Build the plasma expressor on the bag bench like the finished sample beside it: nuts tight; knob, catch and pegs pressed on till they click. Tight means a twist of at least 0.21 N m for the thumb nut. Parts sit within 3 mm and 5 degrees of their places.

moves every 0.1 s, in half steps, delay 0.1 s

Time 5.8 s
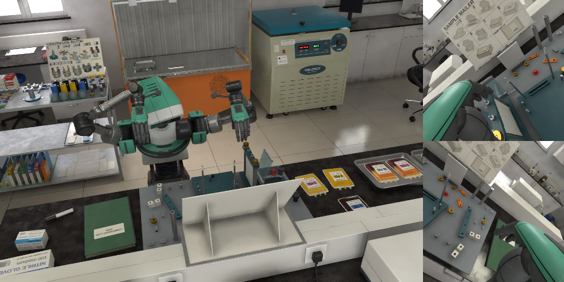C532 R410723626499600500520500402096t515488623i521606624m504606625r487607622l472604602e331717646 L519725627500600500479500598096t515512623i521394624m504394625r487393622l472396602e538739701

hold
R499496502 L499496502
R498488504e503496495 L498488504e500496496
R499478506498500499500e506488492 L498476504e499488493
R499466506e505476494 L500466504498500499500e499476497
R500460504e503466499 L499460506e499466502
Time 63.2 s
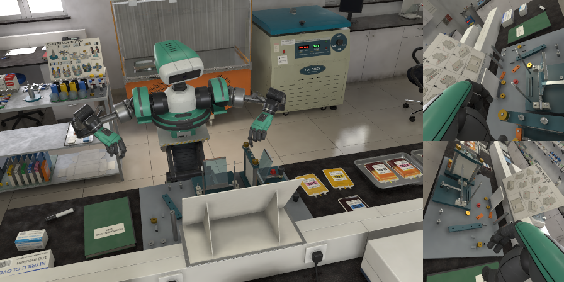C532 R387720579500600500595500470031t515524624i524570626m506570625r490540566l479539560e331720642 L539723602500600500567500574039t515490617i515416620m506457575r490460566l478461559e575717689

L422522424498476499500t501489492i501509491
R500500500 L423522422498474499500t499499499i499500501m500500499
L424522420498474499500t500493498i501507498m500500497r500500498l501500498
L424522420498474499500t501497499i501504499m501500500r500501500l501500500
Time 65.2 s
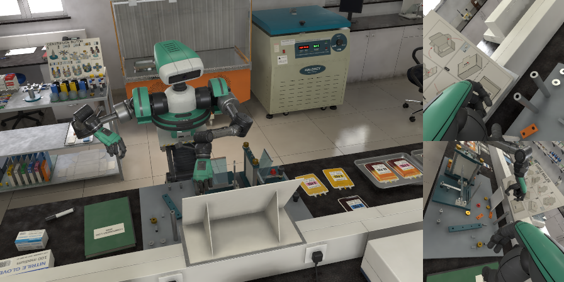C532 R387720579500600500595500470031t515524624i524570626m506570625r490540566l479539560e331720642 L479740539505600499510500600019t517477606i517429608m506457574r490460566l478461560e524717631

hold
L500498500e510478503
Le516456504
L500496500e518442505
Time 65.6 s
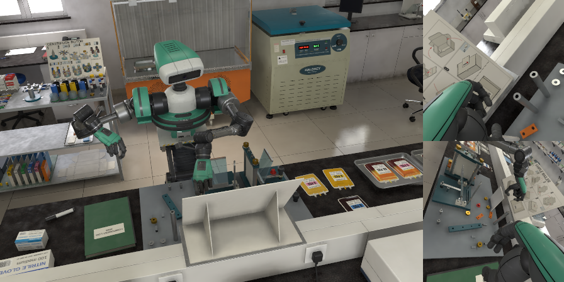C532 R387720579500600500595500470031t515524624i524570626m506570625r490540566l479539560e331720642 L479740539505600499510500600019t517477606i517429608m506457574r490460566l478461560e525716631

Le513444505
L500498500e510444507
L498496499e504442509
Le500444509
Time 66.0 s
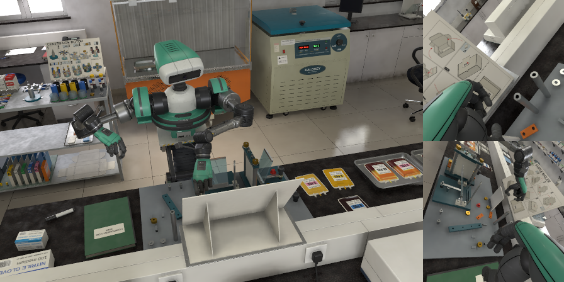C532 R387720579500600500595500470031t515524624i524570626m506570625r490540566l479539560e331720642 L479740539505600500510500600019t517477606i517429608m506457574r490460566l478461560e528705632

Le495444509
L497498501498500499500e493446510
Le488446510
Re498498504 L497498501e486456509
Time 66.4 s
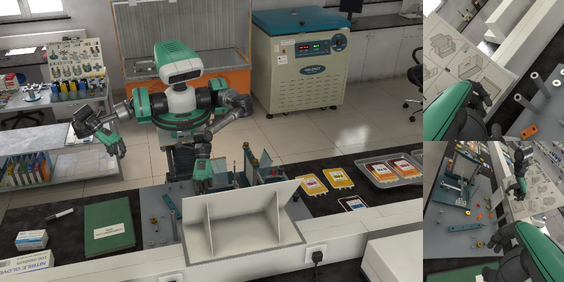C532 R387720579500600500595500470031t515524624i524570626m506570625r490540566l479539560e331720642 L479740539505600499509500600019t517477606i517429608m506457574r490460566l478461560e527693634

L500496500e492474507
Le498492504
hold
hold
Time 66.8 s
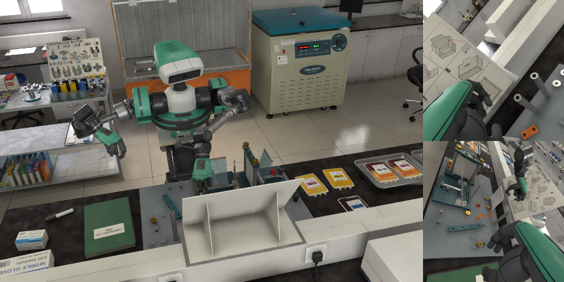C532 R387720579500600500595500470031t515524624i524570626m506570625r490540566l479539560e331720642 L479740539505600499509501600019t517477606i517429608m506457574r490460566l478461560e525687635

hold
L497522501
L498548499
L498580499
